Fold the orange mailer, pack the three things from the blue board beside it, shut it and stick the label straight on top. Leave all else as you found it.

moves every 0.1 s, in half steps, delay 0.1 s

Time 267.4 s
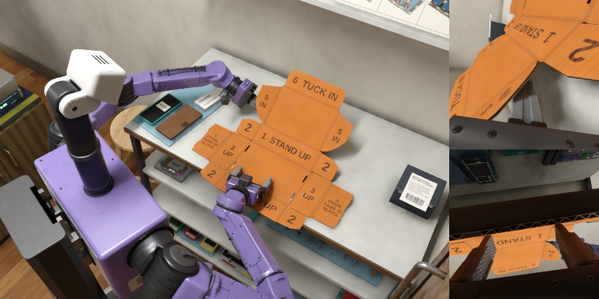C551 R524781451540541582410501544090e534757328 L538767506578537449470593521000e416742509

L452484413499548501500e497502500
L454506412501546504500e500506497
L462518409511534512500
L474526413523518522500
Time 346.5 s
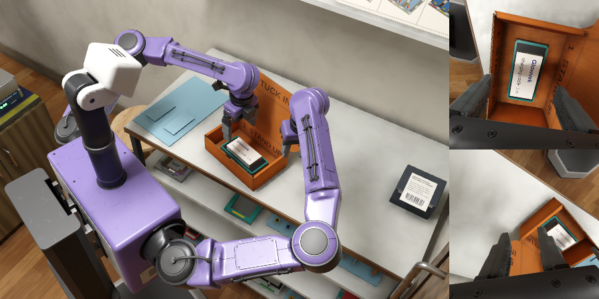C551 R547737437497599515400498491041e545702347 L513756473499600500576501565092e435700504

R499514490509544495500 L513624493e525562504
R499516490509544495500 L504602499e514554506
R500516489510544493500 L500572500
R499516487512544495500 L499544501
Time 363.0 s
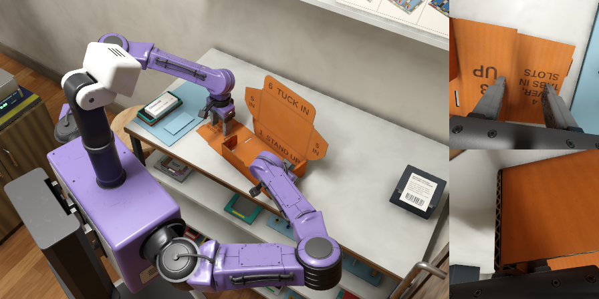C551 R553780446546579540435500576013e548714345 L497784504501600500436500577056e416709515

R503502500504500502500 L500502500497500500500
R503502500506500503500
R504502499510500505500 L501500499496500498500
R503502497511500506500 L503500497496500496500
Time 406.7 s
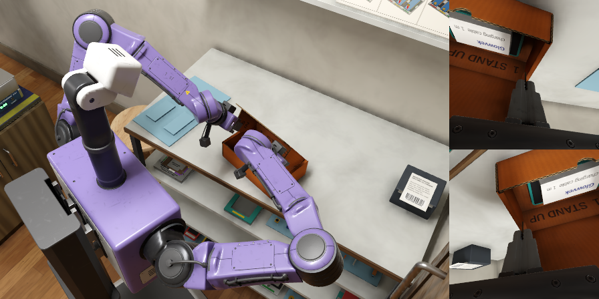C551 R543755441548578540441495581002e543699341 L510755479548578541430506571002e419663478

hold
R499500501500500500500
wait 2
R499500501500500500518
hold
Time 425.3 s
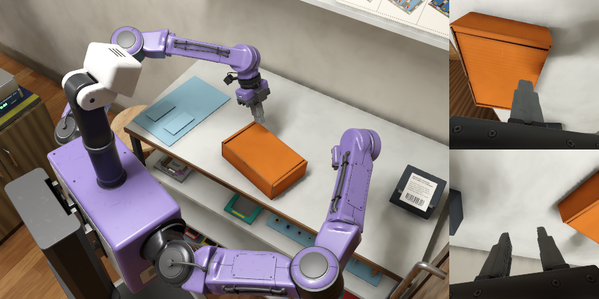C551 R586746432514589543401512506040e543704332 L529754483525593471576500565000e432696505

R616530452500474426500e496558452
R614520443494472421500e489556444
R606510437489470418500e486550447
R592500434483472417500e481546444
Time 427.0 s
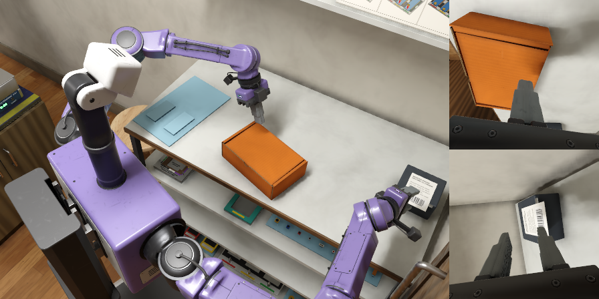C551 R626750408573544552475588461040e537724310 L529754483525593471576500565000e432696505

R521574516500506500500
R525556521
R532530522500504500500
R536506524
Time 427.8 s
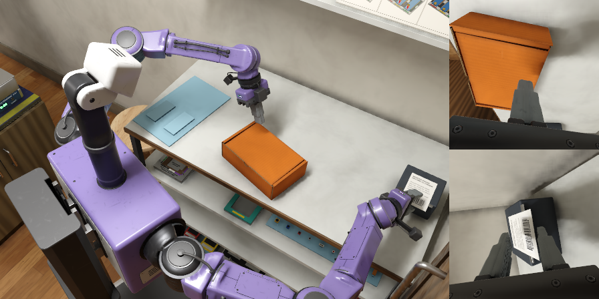C551 R635763415575544549473588461040e543725322 L529754483525593472576500565000e432696505

hold
R500498500500500500460
hold
hold
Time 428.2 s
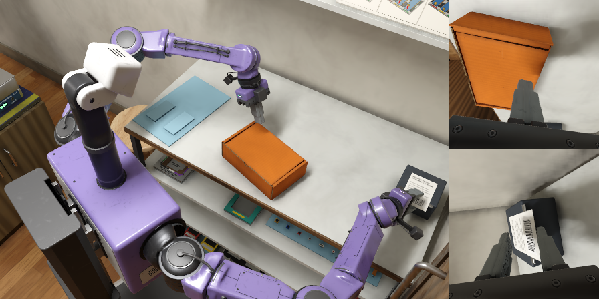C551 R635763415575544549473588461025e544725322 L529754483525593471576500565000e432696505

hold
hold
hold
R499480501
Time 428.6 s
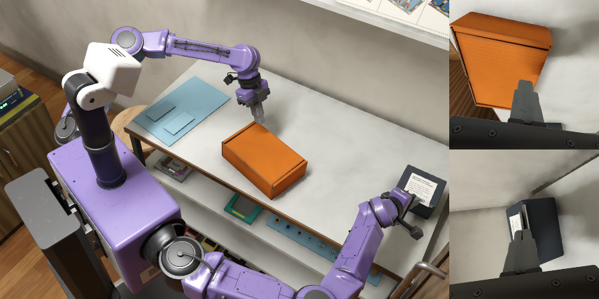C551 R635763415575544549473588461000e544725322 L529754483525593471576500565000e432696505

R497446503
R487416507
R467402511500502500500e493480487
R438416519499504501500e493486487
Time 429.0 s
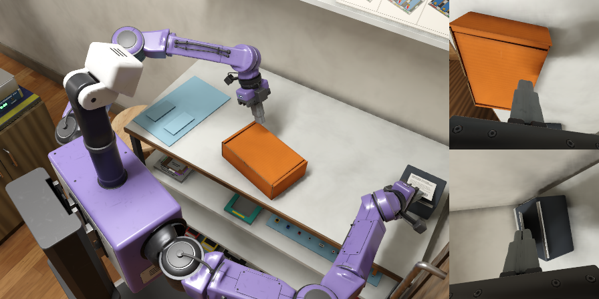C551 R634754416575545549473588461000e543723322 L529754483525593471576500565000e432696505

R413448529496506504500
R392476537496506504500
R380490541496508504500
R375494539496508504500
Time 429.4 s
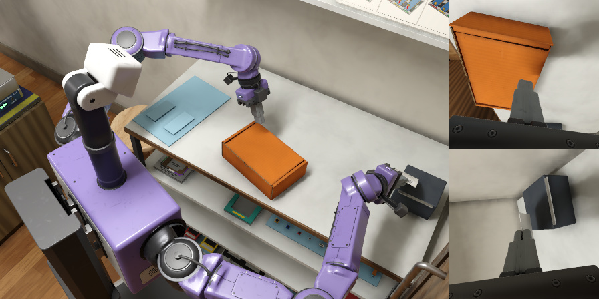C551 R619745420576547545470587460000e542721320 L529754483525593471576500565000e432696505

R373498539494510505500
R374498541494508505500
R374500541494508505500e514490536
R375498542494508505500e517486545 L500500500
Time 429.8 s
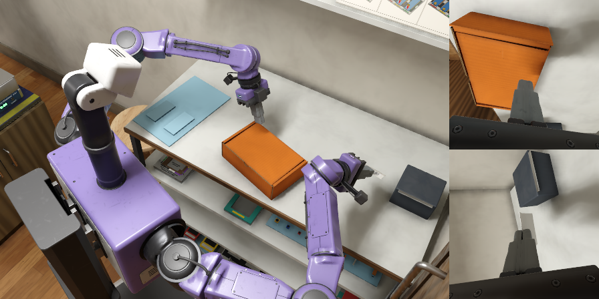C551 R600744426577550541466585460000e543719321 L529754483525593471576500565000e432696505

R374498541496510504500e519482559
R374498541496510504500e520480569
R374498541494510505500
R374498541494508505500
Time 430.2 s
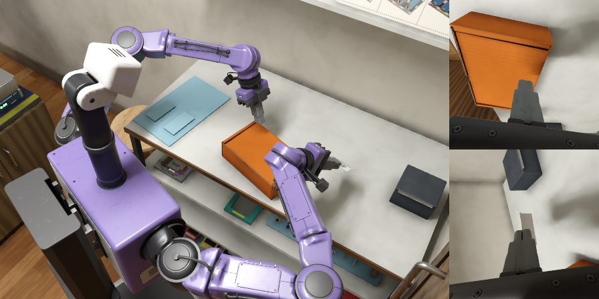C551 R578743433578552535462583459000e546716330 L529754483525593471576500565000e432696505

R374498541494508505500
R375498545496508504500
R378500551494510505500e491446620
R386500562494510505500e478446632
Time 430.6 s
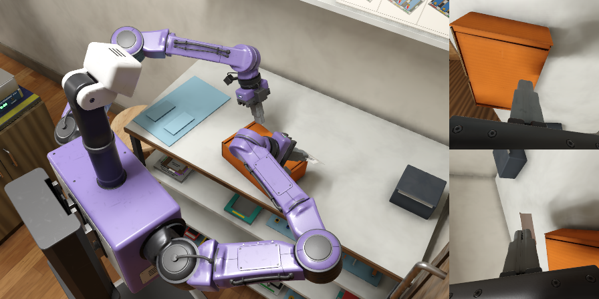C551 R554743440578556529458580459000e547709346 L529754483525593472576500565000e432696505

R397502577494510505500e465450639
R408504589496508504500e451454638
R414506596496508504500e441464634
R430506581496506504500e446478607
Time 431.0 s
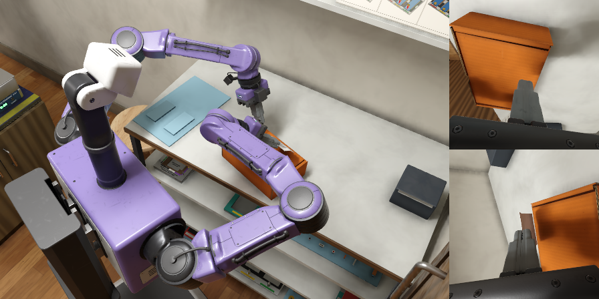C551 R536743454578559522453578458000e542700370 L529754483525593471576500565000e432696505

R456504549
hold
hold
hold
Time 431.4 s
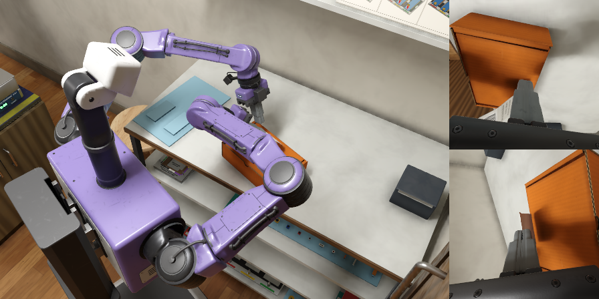C551 R528744462577560519451576458000e534697384 L529754483525593471576500565000e432696505

hold
hold
R501510499501498501500
R502520496
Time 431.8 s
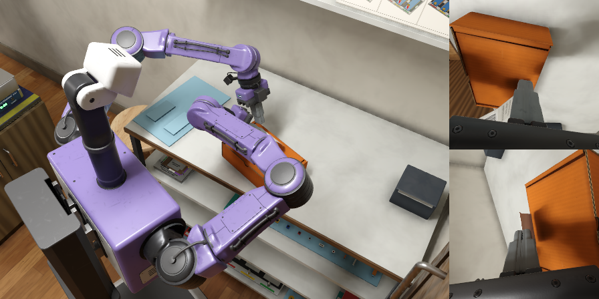C551 R529744462577561520451576458000e534697383 L529754483525593471576500565000e432696505

R496532490501498501500
R486536485501498501500 L505502493
R479540484 L525512466
R479540484e501512507 L548526434
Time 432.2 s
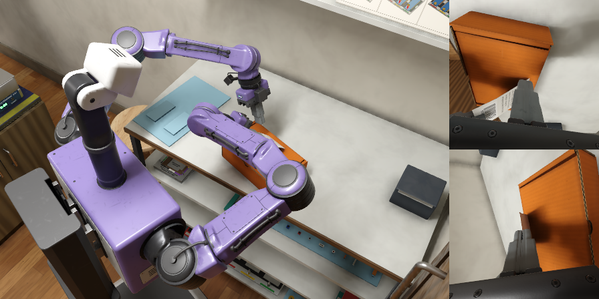C551 R528749460576561522451576458000e535698383 L529754483525593471576500565000e432696505

R484542485e501514510 L561540413
R488544487e501516510 L558546419
R490546490e500516511 L540548443
R489544494e501522513 L522544471
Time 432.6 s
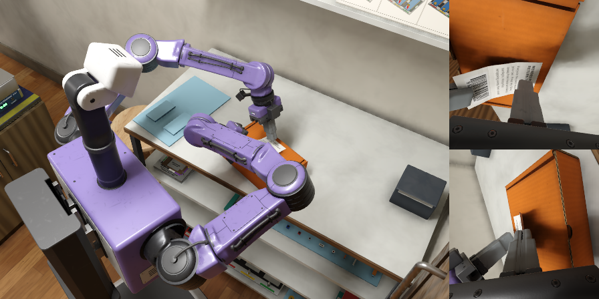C551 R525757458576561522451576459000e536700384 L539761470524593472576500565000e442697499

R493530498e503512506 L507532490
R497514500500500500513e501508504
hold
hold
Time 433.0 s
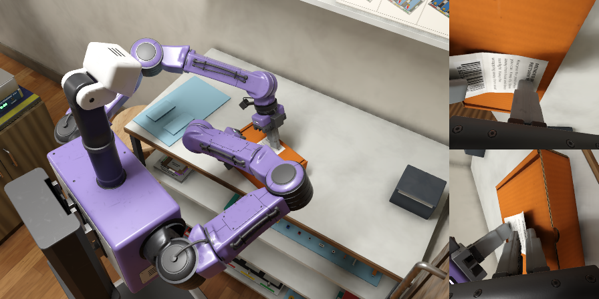C551 R524761457576561522451576458013e536703386 L541765467525593472576499565000e446700497

hold
R499498499
R493490493
R484482485
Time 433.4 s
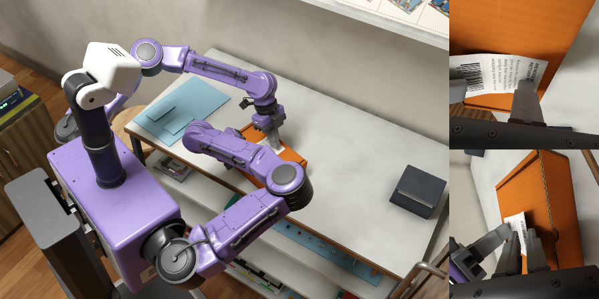C551 R524761457576561522451576458013e536703386 L541765467525593472576499565000e446700497

R477476481
R481472477
R510472458e513480458
R545472437e536494421 L499502499
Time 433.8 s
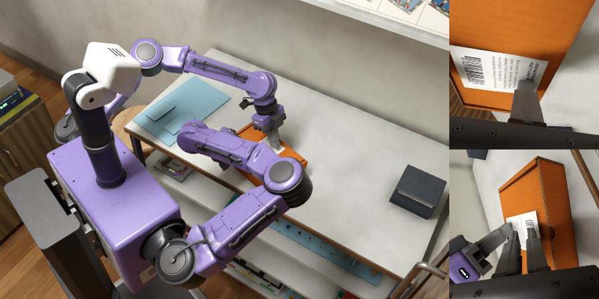C551 R520757454576561522451576458013e534698385 L541765467525593472576499565000e446700497

R570472419e548506390 L493488495
R580472415e546512376 L486476488
R584474420e540526373 L468478475
R588476427e532536372 L455494463
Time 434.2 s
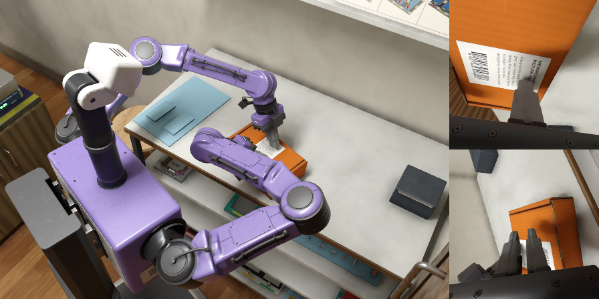C551 R532752441576561522450576458013e541698369 L539763466525593472576499565000e445699497

R594478434e523546375 L460514469
R600480443499502499537e514548380 L479526484
R606486453 L496524496
R612490465 L500514500
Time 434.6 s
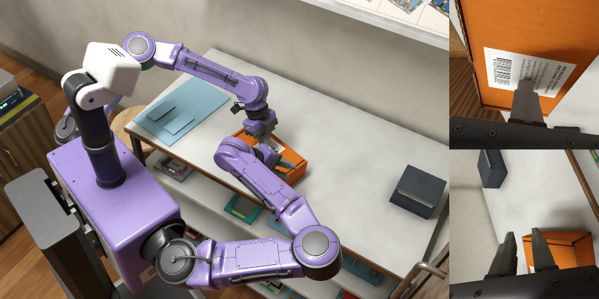C551 R548748429576561522450576458040e546706346 L534765461525593472576499565000e441696498

R616494475501500499500
R610496483 L499502501
R578498490 L494488497
L485474490
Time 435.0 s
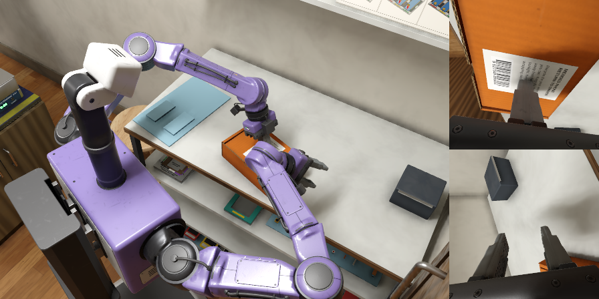C551 R568747425576561522450576459050e546712333 L534766461525593472576499565000e441696499

R510500502 L467476473
R499498501 L451490461
L460514466
L478524482e495504507
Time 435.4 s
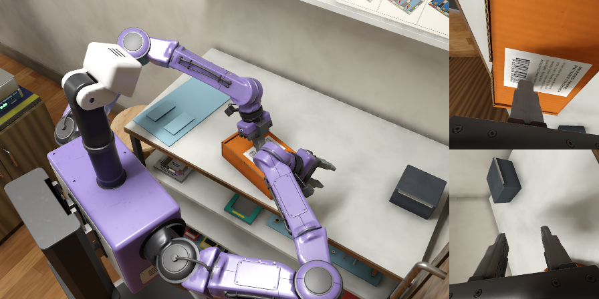C551 R571747425576561522451577459050e545713331 L528763457525593472576499565000e438692499

L496524496
hold
L500504500
L497496503
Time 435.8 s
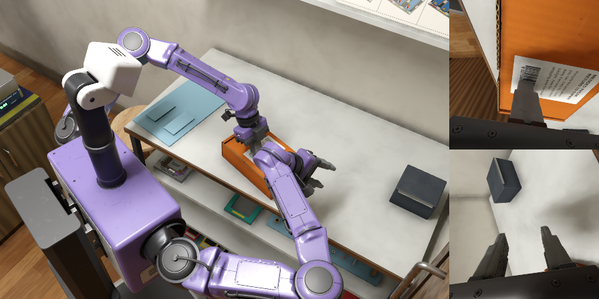C551 R571747425576561522451577459050e545713331 L527766455525593471576499565000e437693500

L491468511
L479436525
L461428547
L442440567500500500540
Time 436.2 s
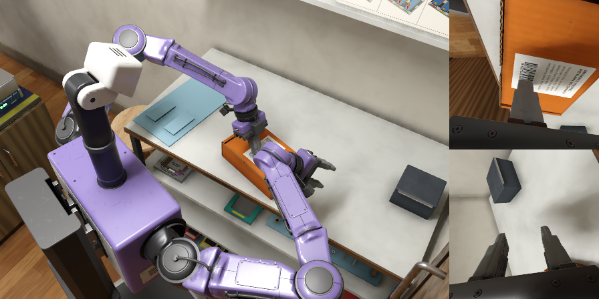C551 R571748425576561522451577459050e545713331 L525760458525593472576499565000e435691500

L432456582499500501540e416498539
L430462589500500503540e411506539
L430466592500500503516e412512535
L429466591e413512529
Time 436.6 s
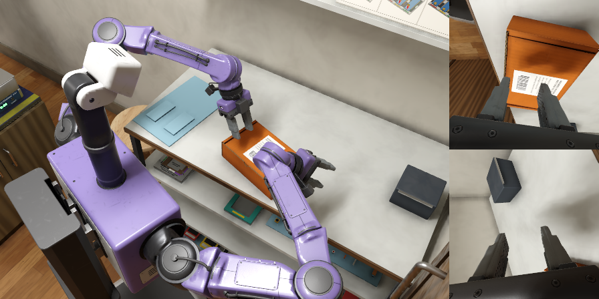C551 R571747425576561522451577459050e545713331 L513751472525592471576500565050e420689506

L429468591
L429468591
L430470592
L433472587
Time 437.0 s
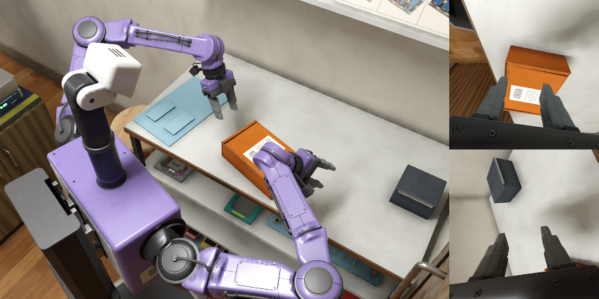C551 R571747425576561522451577459050e545713331 L501746487525593471576500565050e405691510

L452482563
hold
hold
hold
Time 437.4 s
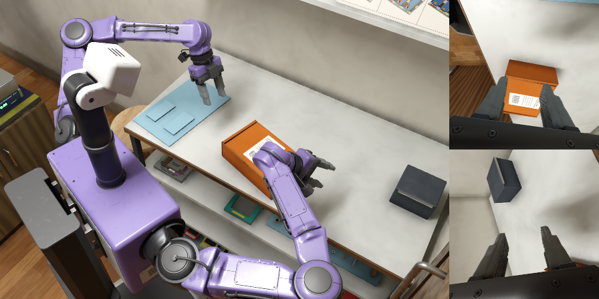C551 R570747425576561522451577459050e545713331 L493743497525593471576500565050e396694512

hold
hold
hold
hold
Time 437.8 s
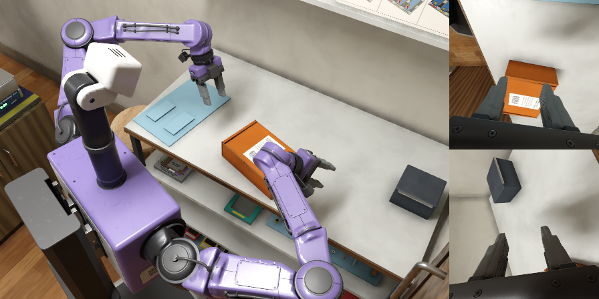C551 R571747425576561522451577459050e545713331 L493743497524593471576500565050e396693512

hold
hold
hold
hold
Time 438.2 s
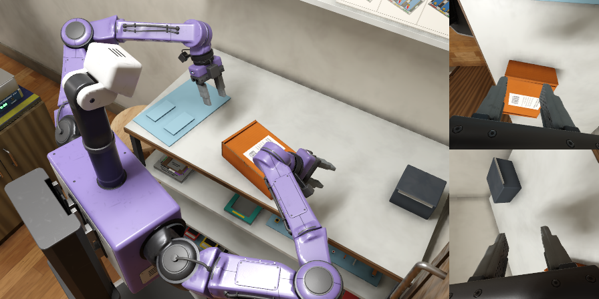C551 R571747425576561522451577459050e545713331 L493743497524593471576500565050e396693512

hold
hold
hold
hold
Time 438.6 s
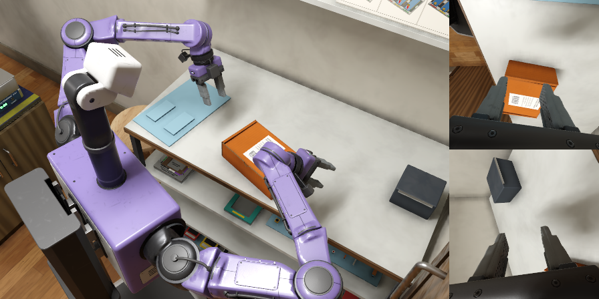C551 R571747425576561522451577459050e545713331 L493743497524593471576500565050e396693512

done
